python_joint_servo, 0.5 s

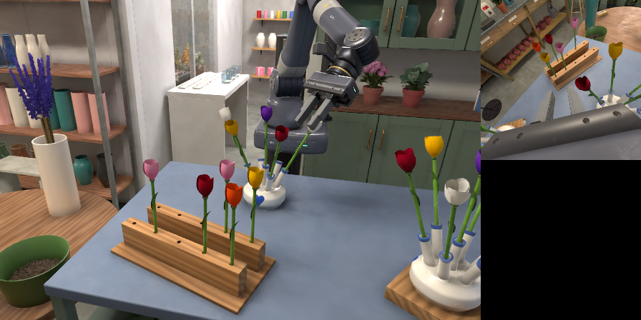R joints -23 35 74 -51 58 88, 640 88 292, 56 -48 -67, -66 -75 -1, 27. Torso joints 594. Base. Camera 1380 83 516, -90 -18 -41, -20 98 2
arm.servo_j([-0.405, 0.619, 1.289, -0.898, 1.014, 1.543])
arm.gripper.move(0.027)
torso.move(0.594)
base.move(0.000, 0.000, 0.000)

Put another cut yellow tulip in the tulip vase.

arm.servo_j([-0.349, 0.997, 0.829, -0.876, 1.100, 1.522])
